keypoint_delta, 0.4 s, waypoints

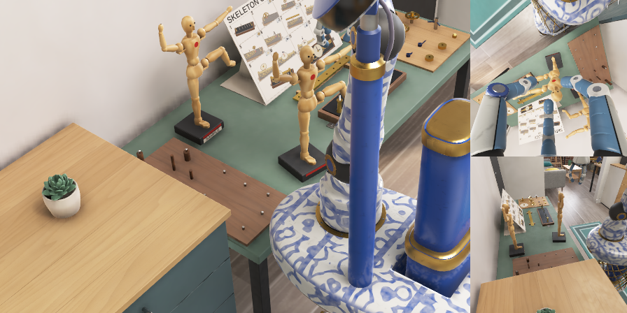R 157 916 1461, -1 100 4, -98 -2 19, 44, tips 0 -30 147, 26 15 146, -26 15 146. Base. Camera 2121, -5 65 75, 100 8 0

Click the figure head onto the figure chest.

R514495481505499497496500499t500500500i500500500m500500500 B500500500
